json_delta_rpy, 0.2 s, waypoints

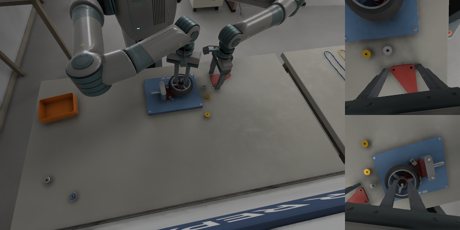R 431 36 865, 0 0 -100, -59 -81 0, 32. L 440 227 794, 0 0 -100, -98 18 0, 94. Base. Camera 896 -216 1508, -42 20 -88, 38 92 2

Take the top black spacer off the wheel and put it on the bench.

{"right": {"position": {"x": 0.4, "y": -0.4, "z": -0.8}, "grip": 0.00}, "left": {"rotation": {"roll": -0.1, "pitch": -0.1, "yaw": 0.0}}, "base": {"forward": 0.1, "left": 0.2, "turn_left": 0.0}}
